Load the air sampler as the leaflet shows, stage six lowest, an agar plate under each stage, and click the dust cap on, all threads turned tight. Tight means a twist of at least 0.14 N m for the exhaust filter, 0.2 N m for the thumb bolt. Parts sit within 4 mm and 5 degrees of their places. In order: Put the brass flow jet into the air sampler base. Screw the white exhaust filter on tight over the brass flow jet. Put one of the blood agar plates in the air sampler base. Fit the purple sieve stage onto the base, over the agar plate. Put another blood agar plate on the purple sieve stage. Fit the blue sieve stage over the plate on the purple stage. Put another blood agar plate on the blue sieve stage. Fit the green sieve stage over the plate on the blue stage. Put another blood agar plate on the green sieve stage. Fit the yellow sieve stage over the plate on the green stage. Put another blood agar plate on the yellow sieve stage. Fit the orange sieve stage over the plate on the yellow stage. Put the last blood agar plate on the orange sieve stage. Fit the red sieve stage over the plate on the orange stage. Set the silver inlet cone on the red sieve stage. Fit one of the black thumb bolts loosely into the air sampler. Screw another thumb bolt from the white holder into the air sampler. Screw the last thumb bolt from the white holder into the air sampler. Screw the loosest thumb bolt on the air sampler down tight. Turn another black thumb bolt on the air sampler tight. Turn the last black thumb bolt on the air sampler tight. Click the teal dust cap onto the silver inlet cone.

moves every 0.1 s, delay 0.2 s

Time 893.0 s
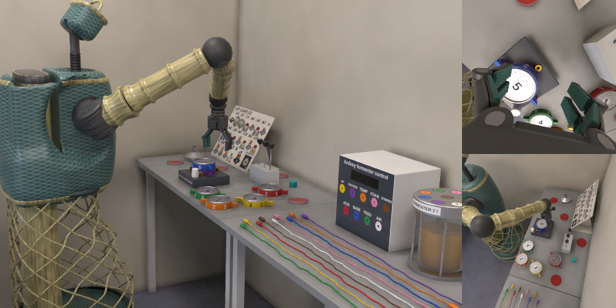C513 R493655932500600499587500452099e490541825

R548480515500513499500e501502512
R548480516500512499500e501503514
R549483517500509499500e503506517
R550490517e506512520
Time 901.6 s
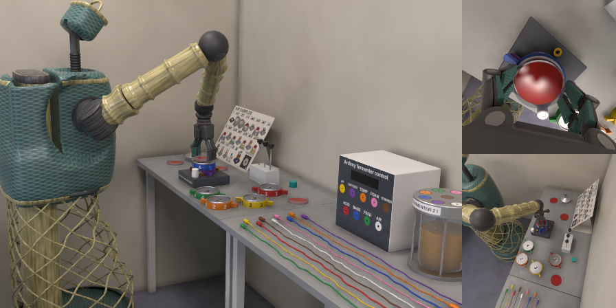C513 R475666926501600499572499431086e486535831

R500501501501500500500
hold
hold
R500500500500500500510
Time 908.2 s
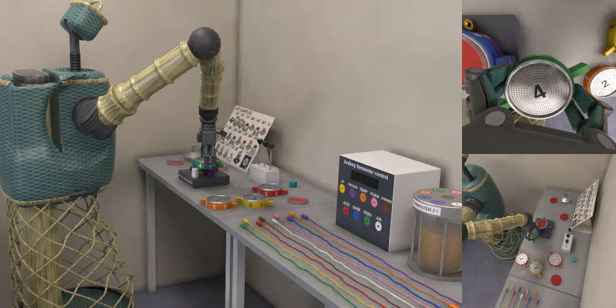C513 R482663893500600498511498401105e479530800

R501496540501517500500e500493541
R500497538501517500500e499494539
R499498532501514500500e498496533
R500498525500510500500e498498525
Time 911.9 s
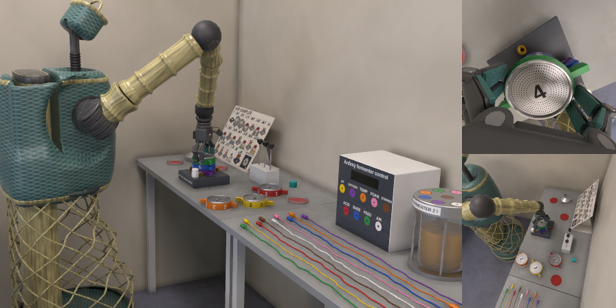C513 R475669926500600500465500406112e479526841

R494471514500494500500e494493496
R489477527500490500500e496497510
R482492540499485500500e501506530
R479504547499482500500e503513542
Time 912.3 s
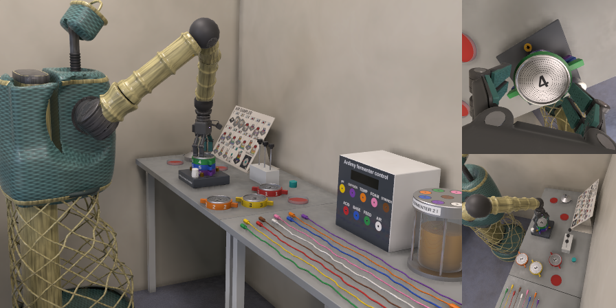C513 R474660929500600500469500405099e477523838

R478507549500481500500e502515544
R478507548501481500500e501516544
R478509548501482500500e500518544
R479513549501482500500e500522544
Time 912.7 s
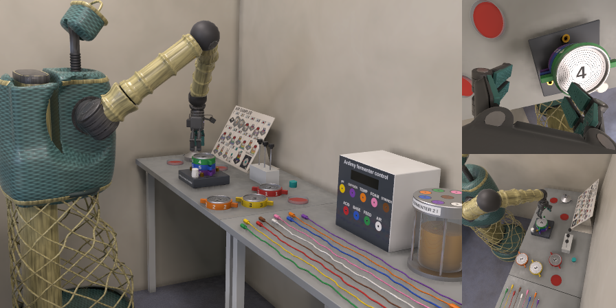C513 R466659948500600498494498400099e477527854

R479516548501482500500e499524544
R479518547501482500500e497525544
R479519546501482500500e495527544
R480519546500482500500e493529543
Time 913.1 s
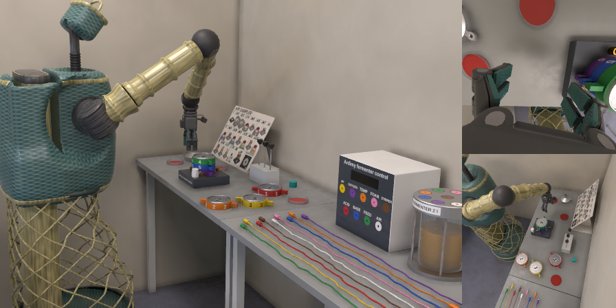C513 R456664969500600499522499402099e477536873

R480519547500483500500e492530542
R479519547501483500500e490530540
R480519546501482500500e488530539
R482517541501484500500e488528534
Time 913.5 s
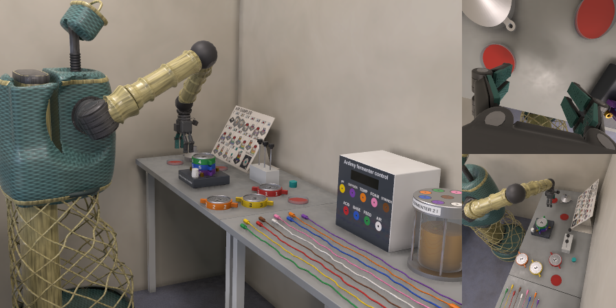C513 R447673990500600498547498412099e474549893

R485514534501487500500e489523527
R489510525501491500500e491518520
R493506516501494499500e494511512
R497504509501496499500e497506506
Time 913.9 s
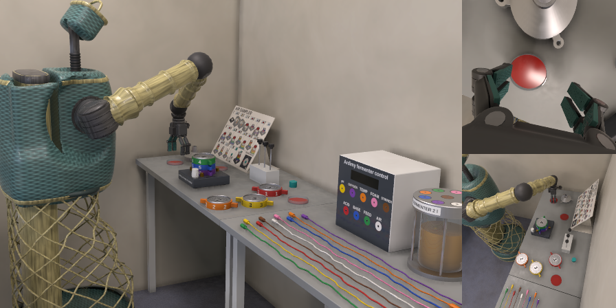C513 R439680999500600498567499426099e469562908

Re499502502
R500500501
hold
hold
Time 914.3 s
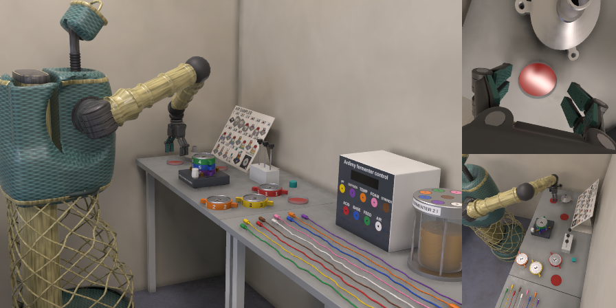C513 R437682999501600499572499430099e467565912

hold
R498507497
R495514495
R495518496
R497518498
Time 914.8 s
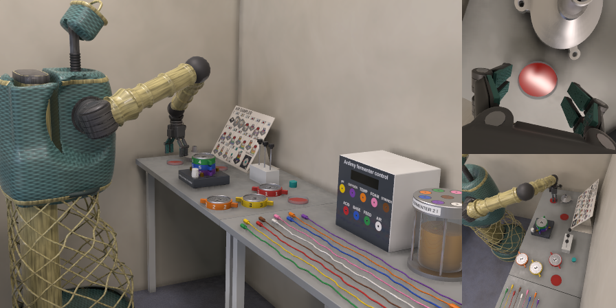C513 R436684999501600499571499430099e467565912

R499515499
R499511499e503509501
Re503506500
R500501500
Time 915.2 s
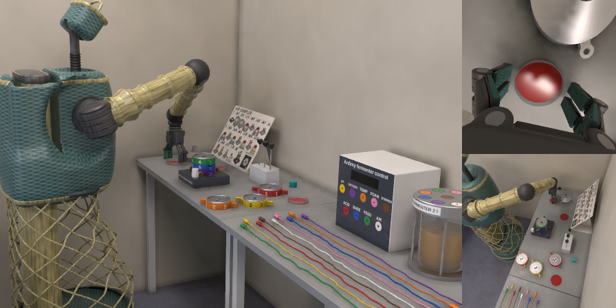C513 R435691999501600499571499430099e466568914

hold
hold
R500500500500500500485
hold
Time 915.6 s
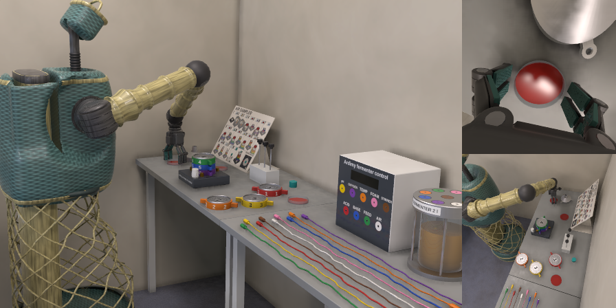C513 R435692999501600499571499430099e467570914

hold
hold
hold
hold
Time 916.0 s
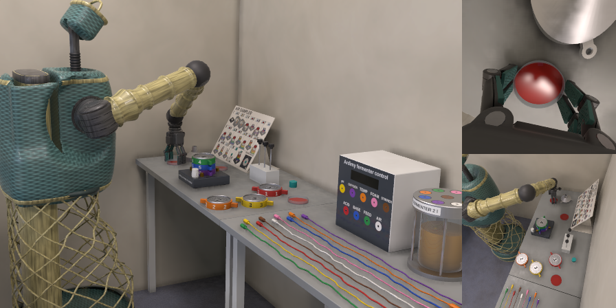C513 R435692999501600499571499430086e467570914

R500491500
R501482497
R507474487
R513472476e514477472
R520473467e519477464
